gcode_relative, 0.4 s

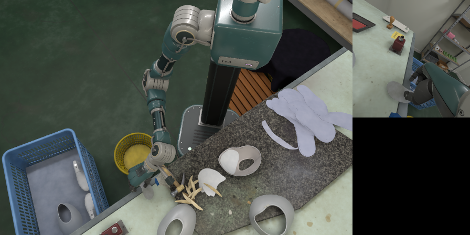R 508 -280 763, 18 -4 -98, 58 -81 14, 17, tips 15 24 124, 15 69 126, 6 43 74, -10 40 66, -21 39 60. Camera 739 -87 1978, -42 -7 -90, -17 99 0

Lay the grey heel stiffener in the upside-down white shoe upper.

G91 G1 X-0.7 Y-1.6 Z7.2 A0.0 B0.0 C0.0 S17.8
